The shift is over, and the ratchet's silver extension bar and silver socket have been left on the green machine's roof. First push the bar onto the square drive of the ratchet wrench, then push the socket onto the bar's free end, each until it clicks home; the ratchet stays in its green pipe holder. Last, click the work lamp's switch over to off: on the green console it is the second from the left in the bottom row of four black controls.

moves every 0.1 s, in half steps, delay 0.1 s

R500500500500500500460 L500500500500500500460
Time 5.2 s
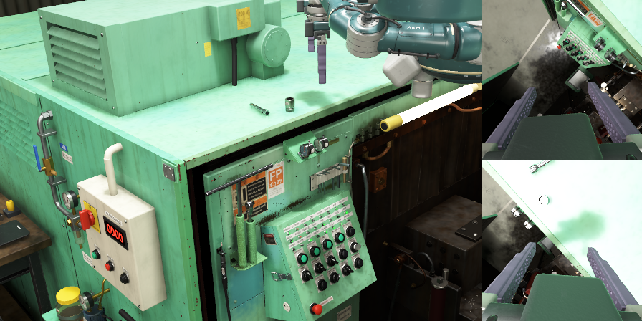C526 R546622694500600500509500600080e571585651 L544622617500600500509500600080e562585570

R486508503500500500460 L496502501506500504460
R467522507500500500460 L489504504514502510460e495498468
R445542506503510503460e498500511 L484506508524504519500e496500444
R428556500508528510467e498510501 L480508509530504526460e497502429
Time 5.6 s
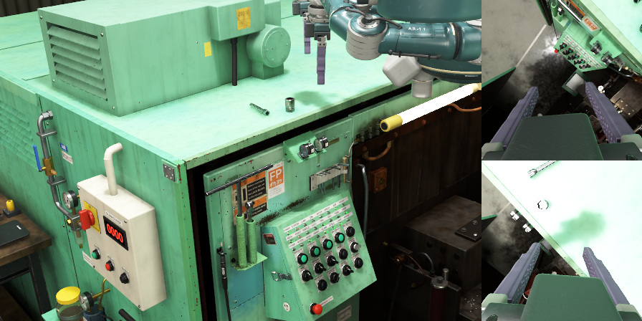C526 R540626695500600501511499599058e571585653 L542622618493599508511493599064e561585564

R434556487510538516500e501518478 L482508508531504523466
R461546478510538516500e505534460 L486504507526504519500e499512460
R483538474510536516500e510560456 L489502506520504516500
R488534472509536514500e513586470 L491502505518502515500
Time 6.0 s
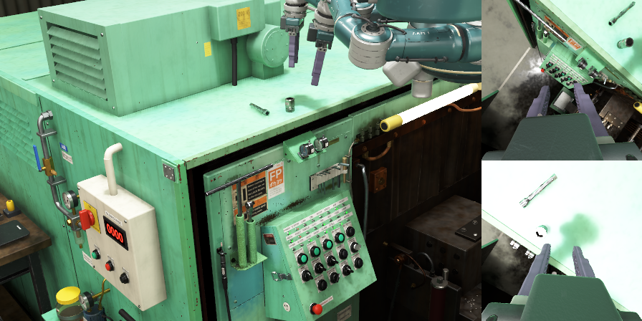C526 R531634693493599507533496594034e571588649 L539623619481595524515478596032e561587555

R477546476510540518500e519594481 L487502506523502517500
R460568488514550521500e521584488 L482504508529504524500e511548452
R443576488517560524500e522568490 L480504509534506526500
R430568476515564524500e516548499 L482504508532506525500
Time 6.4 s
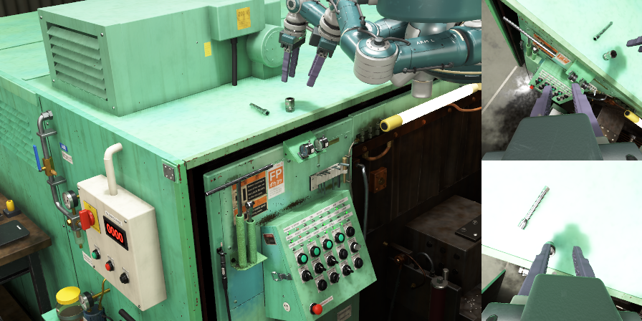C526 R524647689484596522564494576034e575608644 L536624621467584543522462590030e563595544

R427546455515560524500e509526501 L486502507529504522500
R434524444512550521500e498500505 L487500506521502518500
R447514446510536516500e493486509 L491500503515502512500
R463520462506524511500e490486514
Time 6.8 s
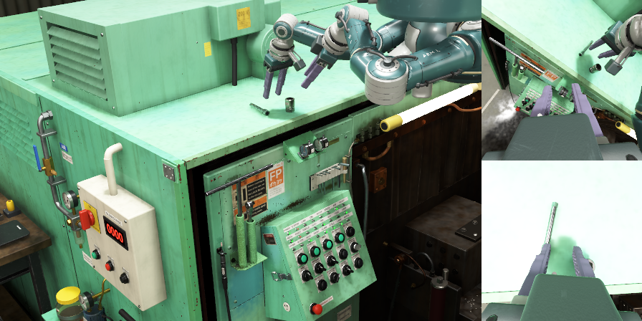C526 R513653680482592535586498551034e576611645 L534624622459572555529453583030e566601538

R479518477502512506500e494492513
hold
hold
hold
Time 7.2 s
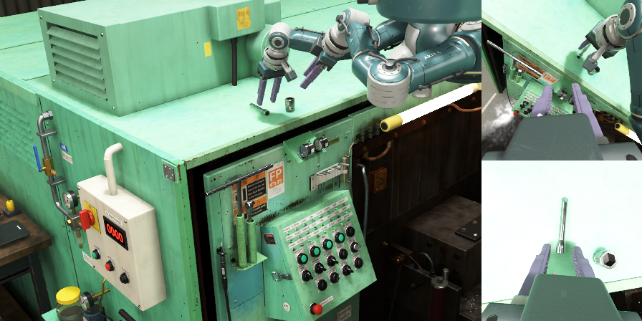C526 R509656676481591538590500544034e575609647 L533624622458571557530452582030e567602537

hold
R497522503
R496540506
R498544507
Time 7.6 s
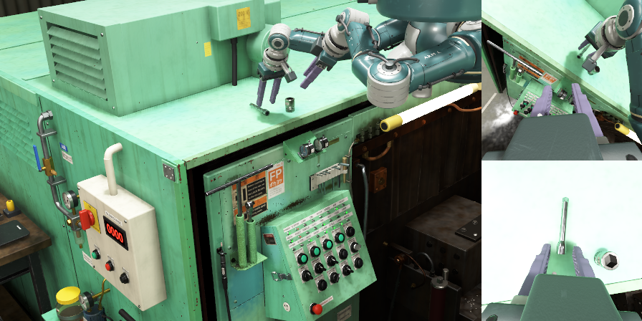C526 R509660677481591538590500545034e575610648 L533624622459571557530452582030e567602537

R499532503
R500520500
R500512500
R501506502
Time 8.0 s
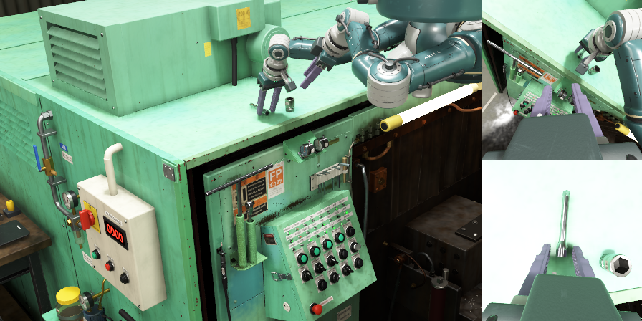C526 R509665677481591538590500545034e575611649 L533624622459571557530452582030e567602537

hold
hold
R500498500500500500466
hold
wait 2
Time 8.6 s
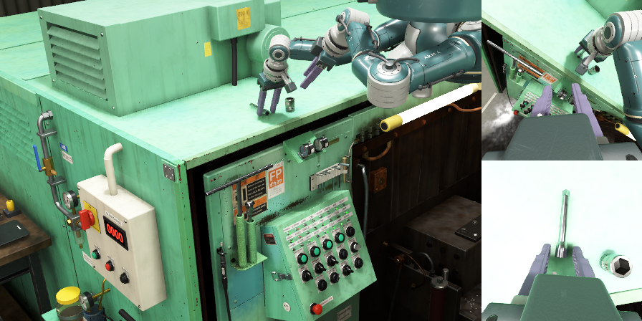C526 R509665677481591538590500545030e575611649 L533624622459571557530452582030e567602537

hold
hold
hold
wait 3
R492476503499496504500
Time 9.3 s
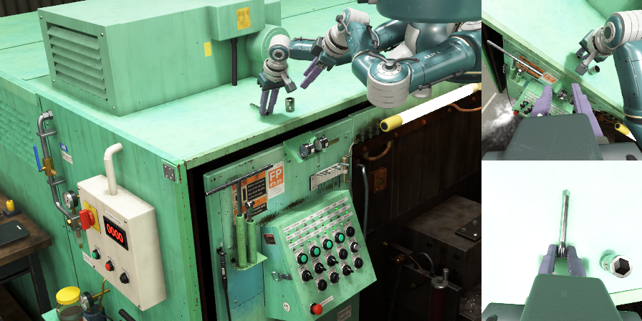C526 R509665677481591538590500545017e575611649 L533624622459571557530452582030e567602537

R477456508497490510500e499502509
R446454516493472522500e500510525
R420472526490454533500
R414486528487442543500
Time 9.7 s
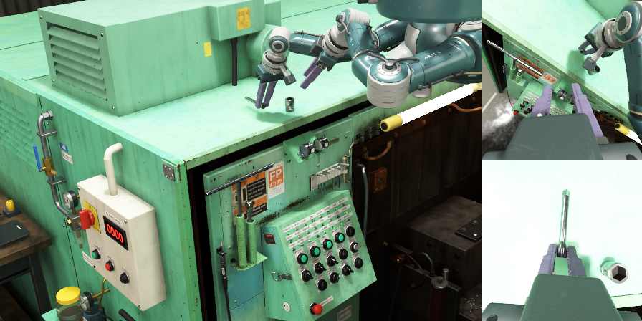C526 R502658679469590532583510555017e575612653 L533624622459571557530452582030e567602537

R428488525486440545500
R469482509487446543500
R507474491490452539500
R534472476490452537500 L494500508
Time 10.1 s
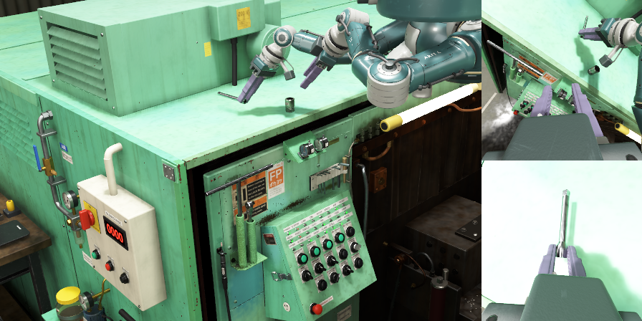C526 R492655682437578505550535579017e580622657 L533624622459571557530452582030e567602537

R541468467488448540500 L481498524
R543466460487444543500 L463496540
R544464455486440545500 L448494556
R544464449485440543500 L440492565
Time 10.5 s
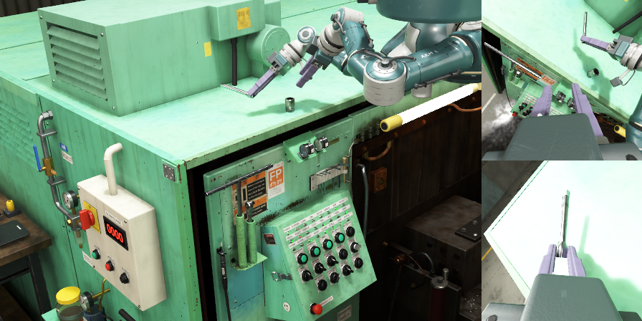C526 R500649675422557475509550586017e589632658 L529624627459571557530452582030e564601544

R544462443485440543500 L438494570
R542464437485442543500 L438496570
R539468436487446541500 L442500565
R533472438486452534500 L451504555
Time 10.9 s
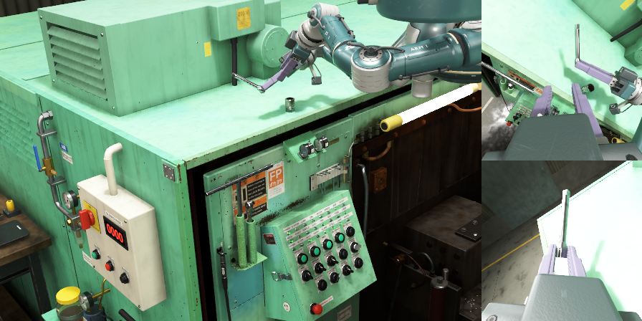C526 R508642664426531440460552575017e591634662 L517623641459571557530452582030e562598560

R525476445491462529500 L462508543
R516484461494474519500 L476510529
R510492480 L488506515
R502496495499496503500
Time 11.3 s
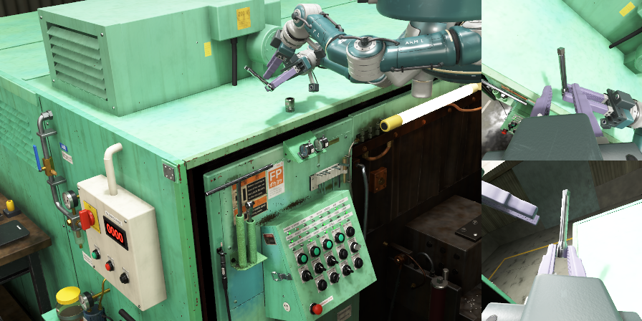C526 R513638654439515423436547560017e591634664 L510625649459571557530452582030e562597568

hold
hold
R500500500 L493512509500498500500
L485524518498496501500
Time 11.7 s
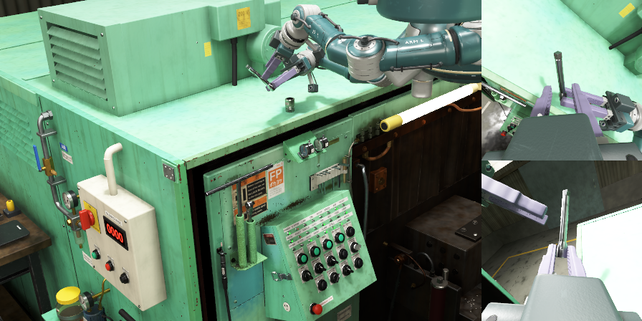C526 R513638654439515422435547560017e591634664 L510625649458571557530452582030e562597569

L483532523498494501500
L482528521498494501500
L487522517
L491512511
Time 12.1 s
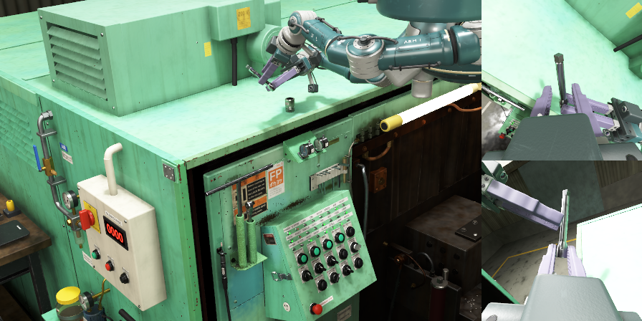C526 R513638654439515422435547560017e591634664 L506631653457572555527453584030e564598576

L496506506500498500500
hold
hold
L500500500500500500470
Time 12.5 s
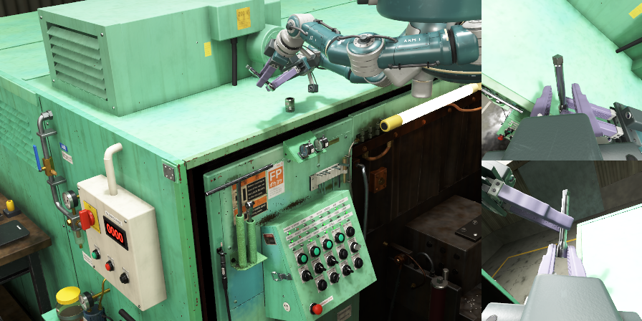C526 R513638654439515422435547560017e591634664 L506632654456572554527453584030e564598577

hold
hold
hold
hold
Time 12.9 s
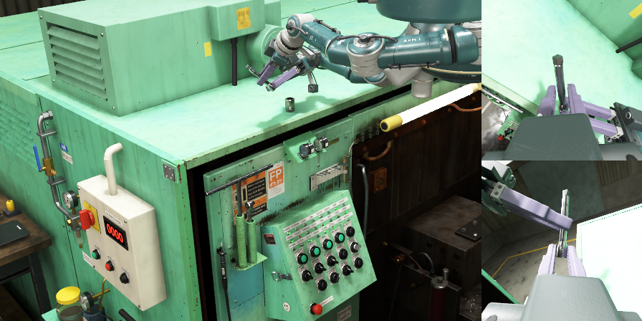C526 R513638654439515422435547560017e591634664 L506632654456572554527453584011e564598577

hold
hold
R500500500498500501500
hold
hold
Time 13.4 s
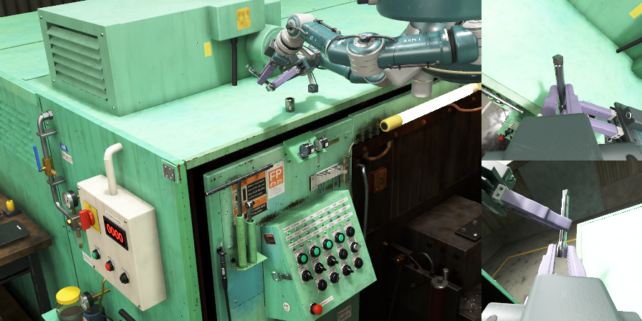C526 R513638654439514422435547560017e591634664 L506632654456572554527453584010e564598577

hold
R500500500500500500517
hold
hold
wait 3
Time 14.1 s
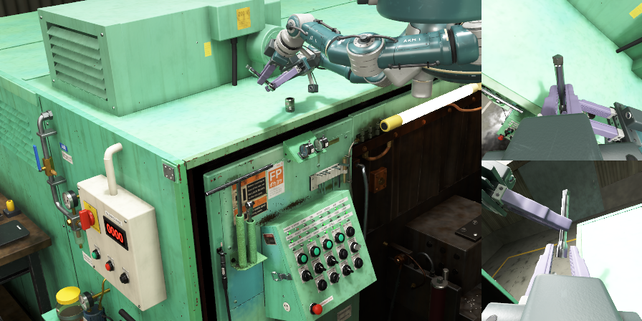C526 R513638654439515422435547560033e591634664 L506632654456572554527453584010e564598577

hold
hold
R510498509
R527498529
R553506543504498499500
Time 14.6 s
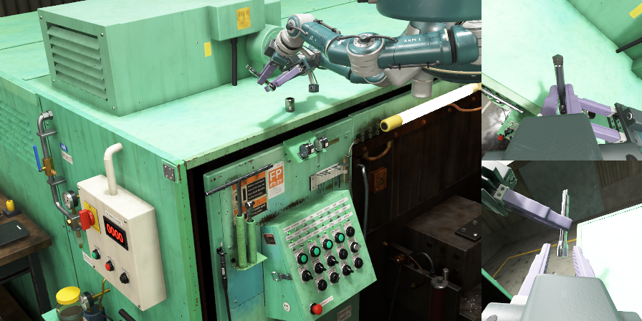C526 R515637656439514422435547560034e592634665 L506632654456572554527453584010e564598577

R580520542513492494500e550532540
R599536529519488489500e575540550
R606554512523484486500e592540551
R606564495526482485500e597532542 L501504496494504508500
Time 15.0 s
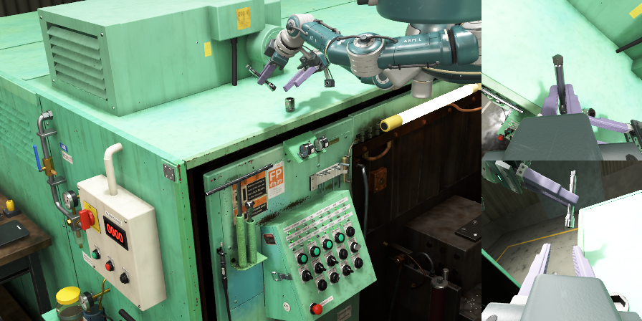C526 R532644663445527421434544561034e605641673 L506632654456572554527453584010e564598577

R602570482528480484500e597524541 L502516487486508520500
R600572476530480481500e599514542 L505526479474514534500
R598574472530480481500e595502543 L506530475464520548500
R598576470531478481500e584498528 L506530475458526557500
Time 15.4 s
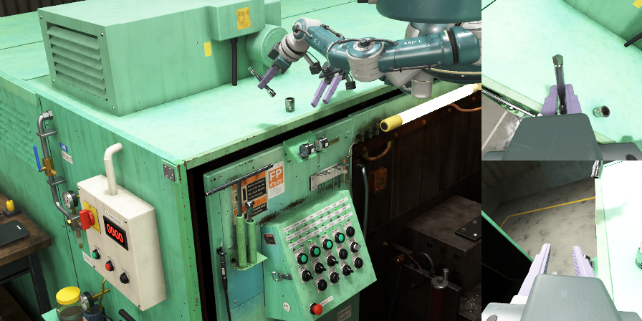C526 R552658659459549423432540561034e624645681 L506636651446569547542474587010e564600573

R598576470533478480500e570496514 L506530475456526557500
R596574473535478479500e565490518 L505526477456526557500
R599574474535478479500e563488518 L505524477456526557500
R598574477535478479500e556490508 L504522480457526559500
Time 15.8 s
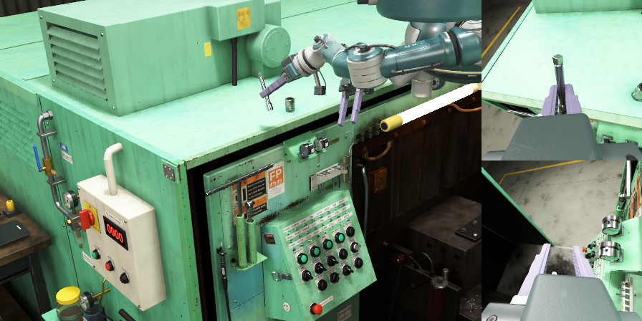C526 R571672653478570432428535560034e638643684 L507641646428557540559519579010e563603568

R598572477533478480500 L506520481457526559500
R598572477533478480500 L507518483457526559500e502512489
R597570475531480481500 L506518481457524559500e503512490
R597570475532480483500 L506520481457524559500
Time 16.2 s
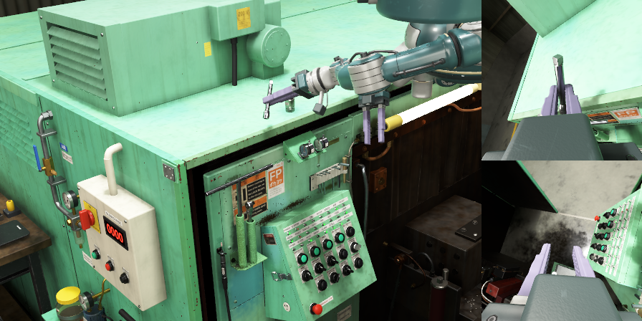C526 R590687648497585448424532557034e647641683 L509646642416537540554562557010e564606566

R597570475530482483500 L509522482457524559500
R592566479526484485500 L511522483458524557500
R586560479523486486500 L511524483460524554500
R572552481518488490500 L512522485467520545500
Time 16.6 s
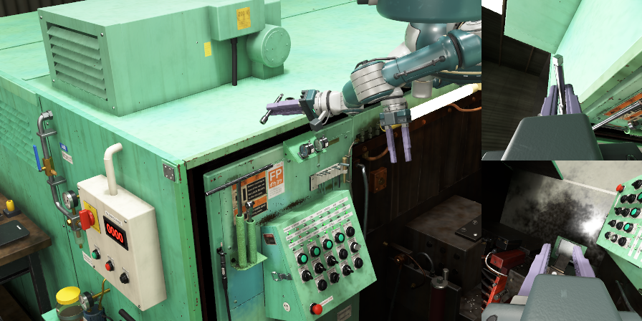C526 R606698644510593463421530554034e654640681 L510649639413518546534589531010e565610565

R558542484514492493500 L510520486474516536500
R537526491509494495500 L507514489483510523500
R518512496 L504508494491504511500
hold
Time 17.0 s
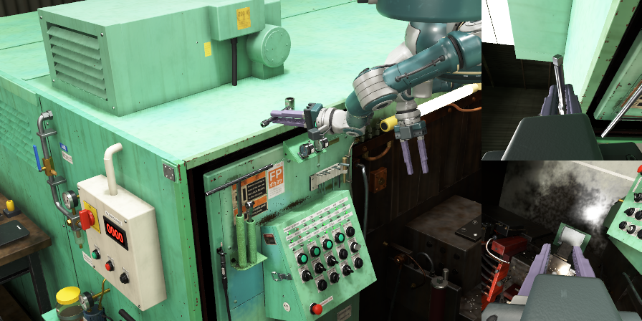C526 R617706641516595472420529552034e658639678 L512653637415506552515598512010e566614563

L500500500500500500500
hold
hold
R500500500
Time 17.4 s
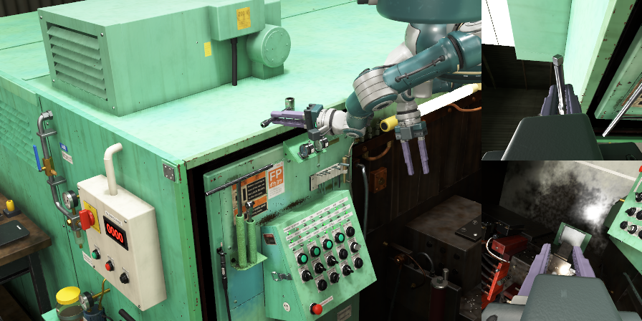C526 R617706641516595472420529552034e658639678 L512653637415506552515598512010e566614563

R500504500e504506492 L500504500
R500514500e504514492 L500512500e500514500
R500524500e503526497 L500524500e500526500
R500536500e501536502 L500534500e500536500
R500544500e500544500 L500544500e500544500
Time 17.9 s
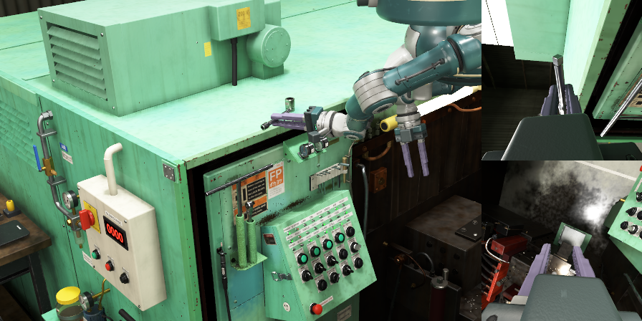C526 R617709641516595472420529552034e658643677 L512657637415506552515598512010e566618563

R500552500e500546500 L500552500e503550501
R500554500e499546498 L501554502e503552503
R500554500e500546500 L501554502e503552503
R498548501e500546500 L500548500e501548502
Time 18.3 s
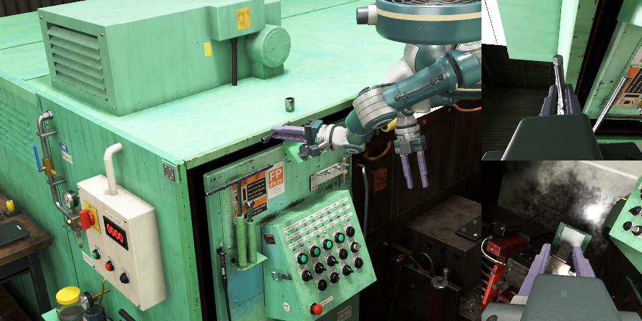C526 R617718641516595472420529552034e658650677 L512666637415506552515598512010e567626563

R500546500e500546500 L500546500e500546500
R500546500e500546500 L500544500e500546500
R500544500e502546499 L500544500e499544498
R500544500e500546500 L499544498e500544500
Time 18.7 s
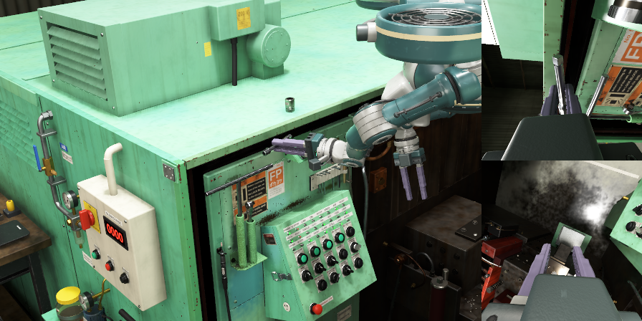C526 R617728641516595472420529552034e658659677 L512675637415506552515598512010e567635564

R500544500e501546502 L499544498e500544500
R500546500e500546500 L500546500e500546500
R500544500e500546500 L500544500e500546500
R500546500e500544500 L500544500e500546500
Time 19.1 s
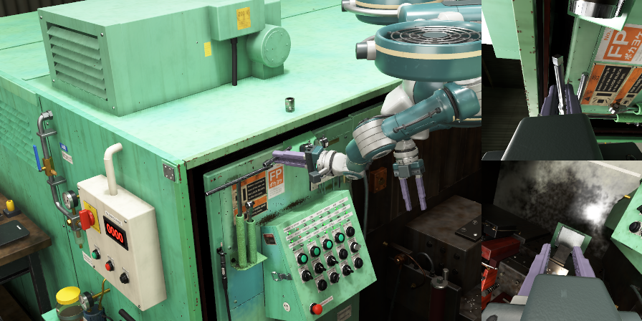C526 R617738641516595472420529552034e658671677 L512685637415506552515598512010e567646564

R500544500e500544500 L500542500e500544500
R500546500e500544500 L500544500e500546500
R500542500e500544500 L500542500e500542500
R500542500e500544500 L500542500e500542500
